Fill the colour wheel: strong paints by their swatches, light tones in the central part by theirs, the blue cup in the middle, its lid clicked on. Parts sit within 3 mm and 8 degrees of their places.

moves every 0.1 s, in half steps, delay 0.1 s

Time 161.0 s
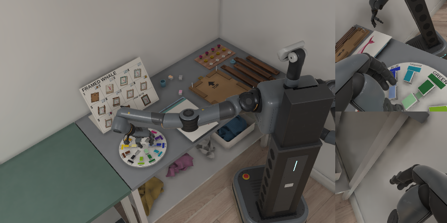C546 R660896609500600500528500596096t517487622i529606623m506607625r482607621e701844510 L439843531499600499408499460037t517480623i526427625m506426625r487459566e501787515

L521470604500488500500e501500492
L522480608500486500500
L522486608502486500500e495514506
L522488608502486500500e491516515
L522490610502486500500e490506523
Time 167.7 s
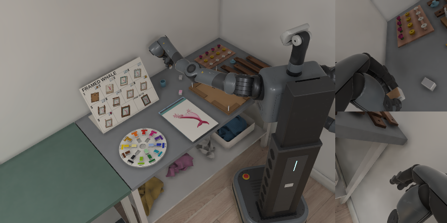C546 R660871609500600500528500596096t517487622i529606623m506607625r482607621e701822510 L472832681500600500452500412015t517470623i525439625m506439624r487458557e513779593

R500460500e500460500 L500460500e500462498
R500462500e500460500 L500462500e500462500
R500464500e500458500 L502464500e500460500
R502470500e502458500 L500470500e502462502
R502480500e502468500 L500480500e504472502
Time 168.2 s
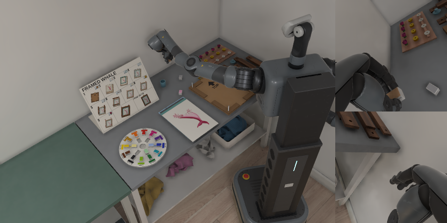C546 R660861609500600500528500596096t517487622i529606623m506607625r482607621e701811510 L472821681500600500452500412015t517470623i525439625m506439624r487458557e513768593

Re502486500
hold
hold
hold
hold
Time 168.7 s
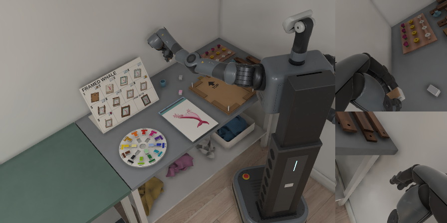C546 R660858610500600500528500596096t517487622i529606623m506607625r482607621e701807510 L472819681500600500452499412015t517470623i525439625m506439624r487458557e514764594

hold
hold
L500498502e506510501
L498498502502498500500e508516505
L500498500e508518505
L497500492500498500500e501522490
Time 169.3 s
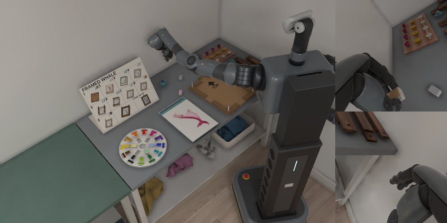C546 R660858609500600500528500596096t517487622i529606623m506607625r482607621e701807510 L472819681500600500453500412015t517470623i525439625m506439624r487458557e514766594

L494506479500494500500e483538466
L485510461500486500500
L479512440500476500500
R498498498 L475514423500468498500
L473512417500462498500
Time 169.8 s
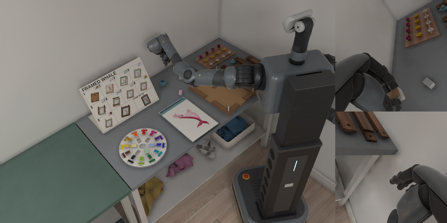C546 R660858609500600500528500596096t517487622i529606623m506607625r482607621e701807510 L467821669500600500468500405015t517470623i525439625m506439624r487458557e507780575

R500500500 L475510419500462500500
L479512426500462500500
L478510428500462500500
L478510428500462498500
L478510430500462498500
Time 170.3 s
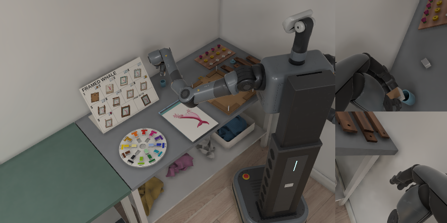C546 R660858610500600500528500596096t517487622i529606623m506607625r482607621e701807510 L462824651499600501499501400015t517470623i525439625m506439624r487458557e503785552

L478510432500462500500
L478510434498462500500
L478510434498460500500
L478510434500460500500
L478510434500462500500
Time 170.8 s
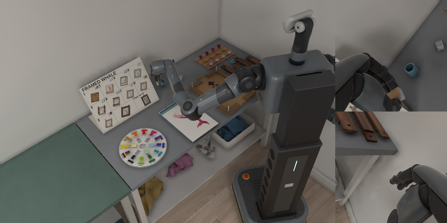C546 R660858609500600500528500596096t517487622i529606623m506607625r482607621e701807510 L456826633500600501535501406015t517470623i525439625m506439624r487458557e505788533

L480508436500462500500
L479508438498462500500
L479510438498462500500
L479510438500462500500
L479508438500462500500
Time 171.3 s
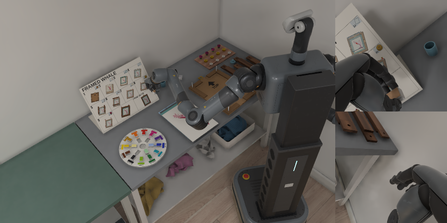C546 R660858609500600500528500596096t517487622i529606623m506607625r482607621e701807510 L450829616500600501565501424015t517470623i525439625m506439624r487458557e511792521

L479510438498460500500
L479510438498460500500
L479512438500462500500
L479510438500462500500
L480512436498462500500
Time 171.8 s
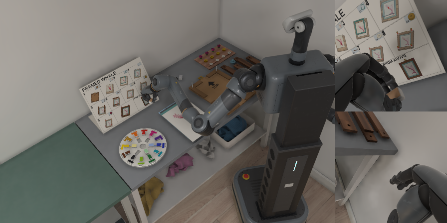C546 R660858609500600500528500596096t517487622i529606623m506607625r482607621e701807510 L445831599500600501588501452015t517470623i525439625m506439624r487458557e517797514

L480512436498462500500e516508483
L480512436500462500500e515508485
L478512436500462500500i499509497m500507498r500499500e515508487
L478514434498462500500
L478516434498462500500
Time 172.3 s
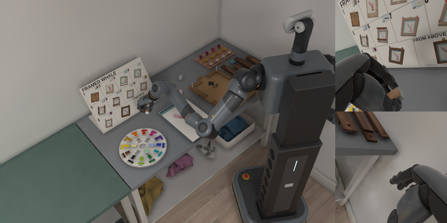C546 R660858609500600500528500596096t517487622i529606623m506607625r482607621e701807510 L439835582500600501599500486015t517470623i525439625m506439625r487458556e522799509

L478518432500462500500
L478518432500462500500
L478520430498462500500
L476524430498462500500
L474530427498460500500e504504500
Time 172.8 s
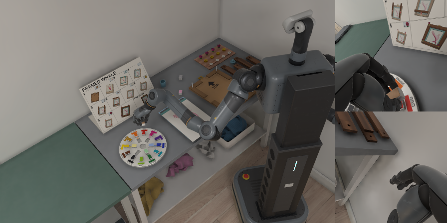C546 R660858609500600500528500596096t517487622i529606623m506607625r482607621e701807510 L432840561500600501597500525015t517470623i525439625m506439625r486457557e526803509

L476534430500462500500
L478536436500466502500
L484538450500476500500
L491532471498490500500
L497522488
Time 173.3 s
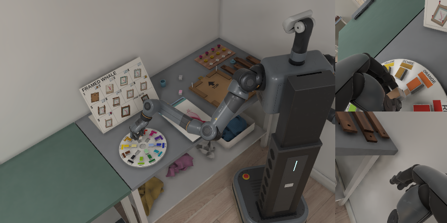C546 R660858609500600500528500596096t517487622i529606623m506607625r482607621e701807510 L427849547500600501588499548015t517470623i525439625m506439625r486457557e527804510

hold
hold
L500498500
L496502498500496500500
L494504497
L496504500500498502500
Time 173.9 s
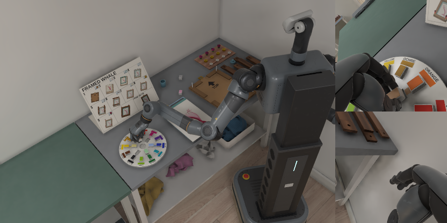C546 R660858609500600500528500596096t517487622i529606623m506607625r482607621e701807510 L426851545500600500587500550015t517470623i525439625m506439625r486457557e527804511

L498504502
L500506500
L502506500
L502506500
L500506500
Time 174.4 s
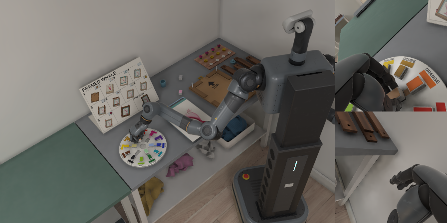C546 R660858609500600500528500596096t517487622i529606623m506607625r482607621e701807510 L426853545499600500587501550015t517470623i525439625m506439625r486457557e527805511

hold
hold
hold
L500500500t500492498i500504498m500504498
L500502500t501500500i500501500m500501500
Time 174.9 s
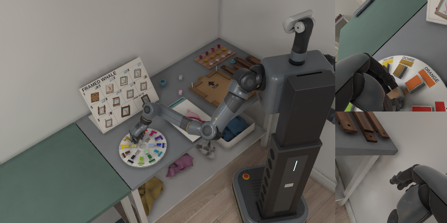C546 R660858609500600500528500596096t517487622i529606623m506607625r482607621e701807510 L426853545499600500587500550015t517470623i525439625m506439625r486457557e527805511

Lt500501500i500499500m500499500
Lt500501500i500498500m500498500
Lt500501500i500498500m500497500
Lt500502500i500497500m500497500
L502500500t500508500i501491500m500491500r500501504
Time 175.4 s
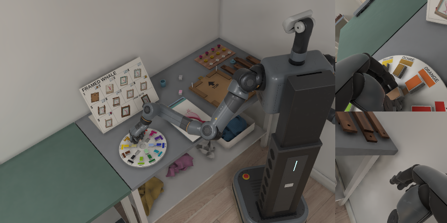C546 R660858609500600500528500596096t517487622i529606623m506607625r482607621e701807510 L426854545499600500587501550020t517473624i525437625m506436625r486457557e527805511

L502498502t500507500i501492500r500502506
L502496500t500504500m500495500r500502507
L500490500t500499500i500499500r500501505
L500482500m500501499r500500504
L502476502
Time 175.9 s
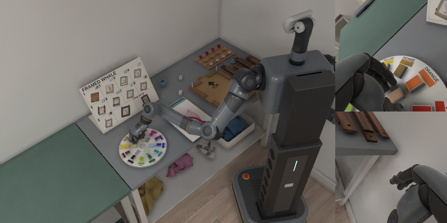C546 R660858609500600500528500596096t517487622i529606623m506607625r482607621e701807510 L426852546499600500587501550033t517478624i526429625m506428625r487460564e527805511

L507476511r500500502
L516480524500502498500
L528486545500506498500e502502500
L540492564500510500500e506506503
L549494577500514500500
